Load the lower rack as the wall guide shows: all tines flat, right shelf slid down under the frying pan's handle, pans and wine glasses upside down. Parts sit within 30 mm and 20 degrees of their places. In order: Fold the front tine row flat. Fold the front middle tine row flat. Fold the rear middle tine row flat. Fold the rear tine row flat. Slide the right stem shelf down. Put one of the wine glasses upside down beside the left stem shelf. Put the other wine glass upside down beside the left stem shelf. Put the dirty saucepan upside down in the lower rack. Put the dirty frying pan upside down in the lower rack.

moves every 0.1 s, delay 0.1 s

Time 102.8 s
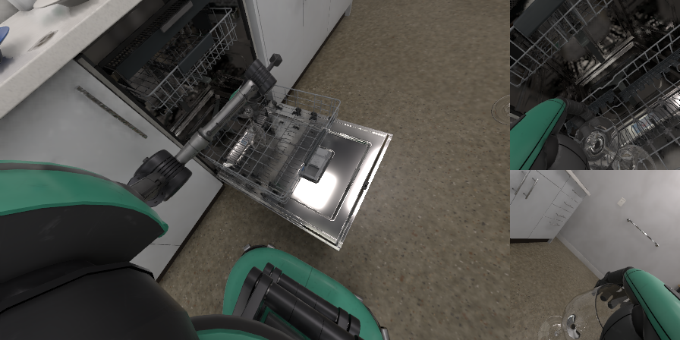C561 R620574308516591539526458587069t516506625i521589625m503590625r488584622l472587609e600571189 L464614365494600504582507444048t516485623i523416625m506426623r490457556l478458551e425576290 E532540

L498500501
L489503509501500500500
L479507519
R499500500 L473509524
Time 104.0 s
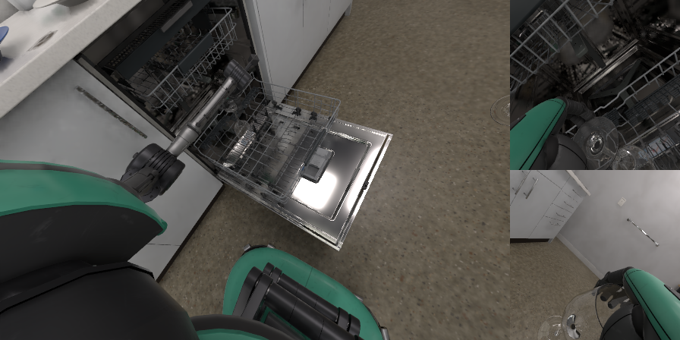C561 R620574308516591539526458587069t516506625i521589625m503590625r488584622l472587609e600571189 L446620381494600505582508444048t515485623i523416625m506426623r490457556l478458551e423572293 E532540

L500500499
L501500499
L501500499
Rt501527497i498485500r500498500
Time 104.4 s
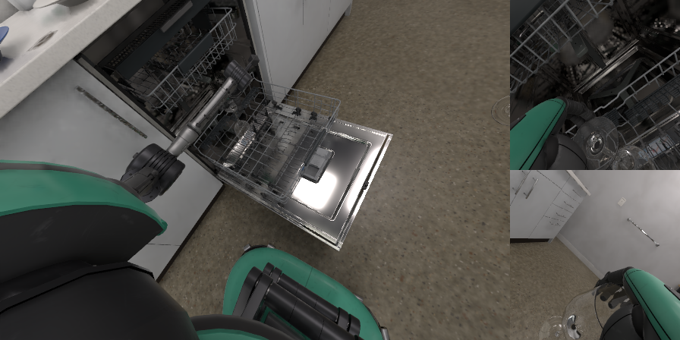C561 R620574308516591539526458587069t516506624i521589625m504590625r488584621l472587609e600571189 L447620381494600505582508444048t515485623i523416625m506426623r490457556l478458551e423572293 E532540

Ri498486500m501491499
hold
Ri499485500
L495503501501499500500
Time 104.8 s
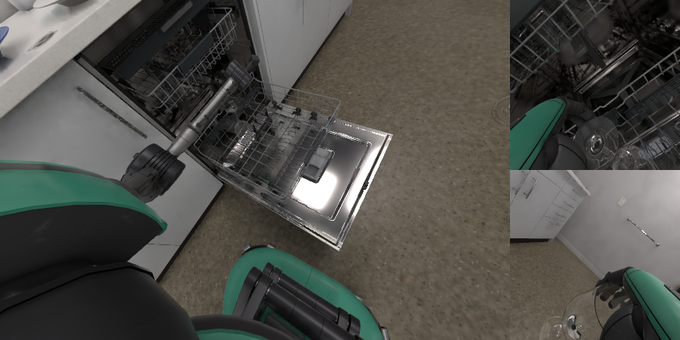C561 R620574308516591539526458587069t516506624i521589626m504590625r487584621l472587609e600571189 L447620381494600505582508444048t515485623i523416625m506426623r490457556l478458551e423572293 E532540

L486510506502499500500
Rt501529496i499484499m501490499 L477516509502500499500
L473517511502500499500
L474516510503500499500e491497499
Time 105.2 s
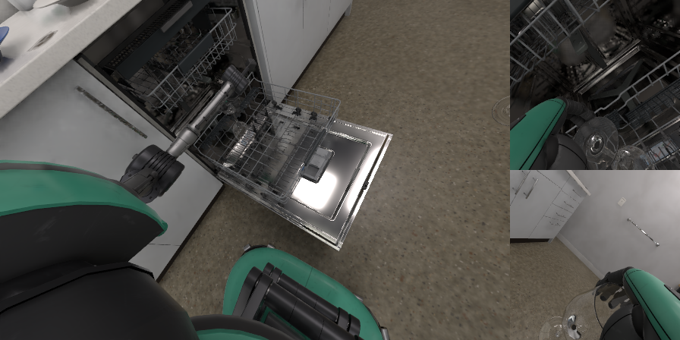C561 R620574308516591539526458587069t516506624i521589626m504590625r487584621l472587609e600571189 L442624383494600506583509444048t515485623i523416625m506426623r490457556l478458551e422572292 E532540

L477513510
Rt500528497i499485500 L480509509502500499500
Rt500527497 L483504509
L485501508
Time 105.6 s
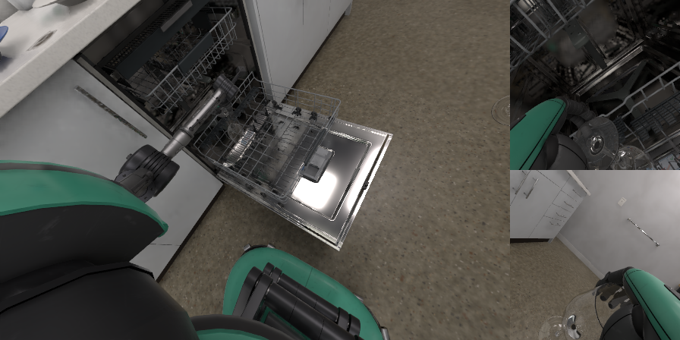C561 R620574308516591539526458587069t516506624i521589625m504590625r487584621l472587609e600571189 L432630388495599509583509445048t515485623i523416625m506426623r490457556l478458551e419571292 E532540

L487499509
L490499507
L495499504
hold
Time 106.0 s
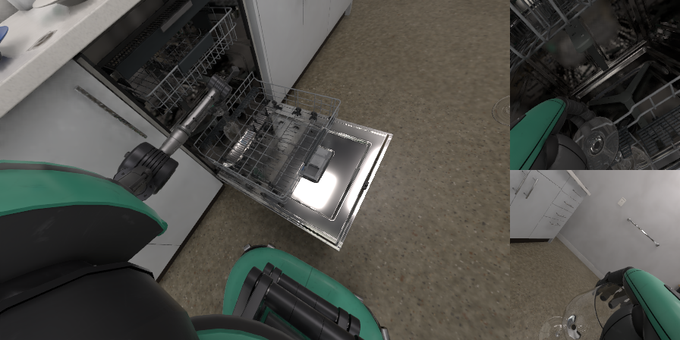C561 R620574308516591539526458587069t516506624i521589626m504590625r487584621l472587609e600571189 L427630391496599509583509445048t515485623i523416625m506426623r490457556l478458551e419570293 E532540

hold
L500499499
L498500500
L495500502
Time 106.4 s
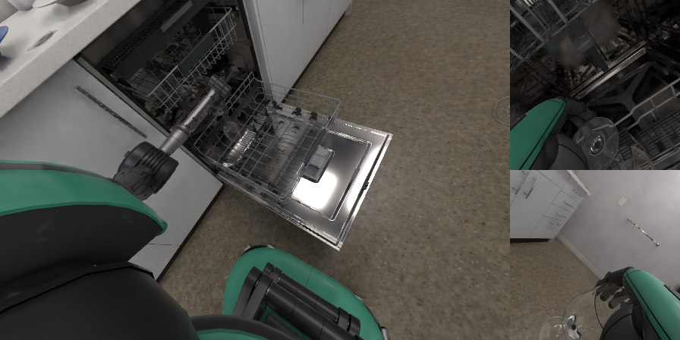C561 R620574308516591539526458587069t516506624i521589626m504590625r487584621l472587609e600571189 L427630391495599510583509445048t515485623i523416625m506426623r490457556l478458551e419570293 E532540

L495502503
L497505502
L499506500
L499503500500500501500
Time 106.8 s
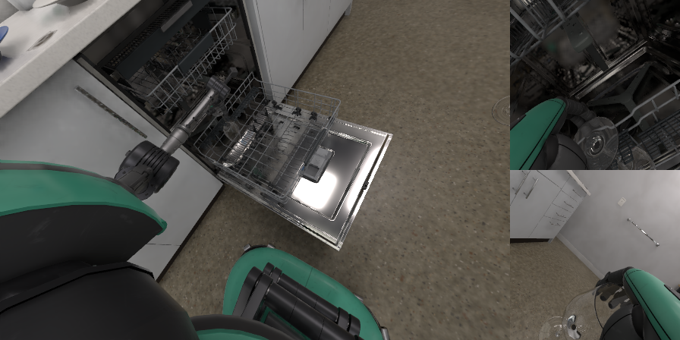C561 R620574308516591539526458587069t516506624i521589626m504590625r487584621l472587609e600571189 L425632392496599509583509445048t515485623i523416625m506426623r490457556l478458551e420570294 E532540

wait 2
Lt502487499i499511499m500503500
Lt501495500i500504500m500501500
Lt500501500i500499500m500499500
hold
Lt500501500i500498500m500498500
